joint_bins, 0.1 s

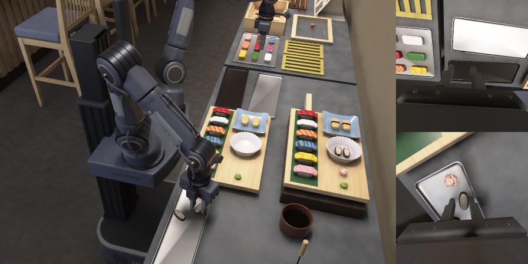R joints -11 7 -37 119 -19 48 -83, 329 -361 872, 0 0 -100, 94 -35 0, 30. L joints 38 12 18 76 -23 85 -20, 412 460 1032, 0 0 -100, -1 -100 0, 37. Torso joints 434. Base. Camera 477 -1025 1753, -17 74 -65, 97 25 2

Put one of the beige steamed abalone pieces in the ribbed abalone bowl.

128 128 128 128 128 128 128 38 128 128 128 128 128 128 128 85 128 128 128 128
